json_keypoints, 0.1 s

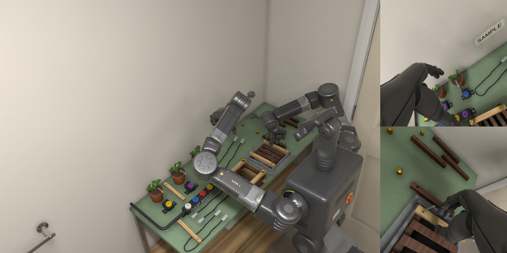R 418 -312 54, -2 14 -99, 2 -99 -14, 19, tips 15 30 125, 24 64 125, 6 64 126, -9 40 63, -21 39 57. L 485 -4 328, 0 0 -100, -100 0 0, 96, tips 15 12 123, 23 -106 124, 6 -106 125, -10 -40 66, -21 -39 60. Base. Camera -375 939 1391, 59 -51 -63, -71 -70 -10
{"right": {"points": [420.7, -329.3, 173.0, 417.4, -293.0, 57.0, 418.3, -331.9, 51.5], "thumb": [15.4, 29.6, 124.6], "index": [24.1, 63.9, 125.2], "middle": [6.3, 64.0, 125.5], "ring": [-9.4, 40.1, 62.9], "little": [-21.1, 39.3, 56.5]}, "left": {"points": [484.8, -4.4, 447.6, 426.6, -4.2, 327.8, 542.6, -4.2, 327.5], "thumb": [15.1, 12.3, 123.0], "index": [23.2, -105.5, 124.3], "middle": [6.0, -106.1, 125.3], "ring": [-9.7, -40.1, 66.4], "little": [-21.1, -39.1, 60.1]}, "base": [0.0, 0.0, 0.000]}

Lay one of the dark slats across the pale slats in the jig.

{"right": {"points": [421.1, -329.5, 194.9, 417.7, -291.4, 79.1, 418.7, -333.9, 73.1], "thumb": [15.4, 27.6, 124.6], "index": [24.1, 65.9, 125.1], "middle": [6.3, 65.9, 125.5], "ring": [-9.5, 40.2, 63.8], "little": [-21.4, 39.3, 58.1]}, "left": {"points": [484.7, -4.2, 447.7, 426.4, -4.1, 327.8, 542.4, -4.1, 327.6], "thumb": [15.0, 12.0, 123.1], "index": [23.1, -105.6, 124.3], "middle": [6.0, -106.2, 125.3], "ring": [-9.8, -40.1, 66.2], "little": [-20.9, -39.2, 60.2]}}
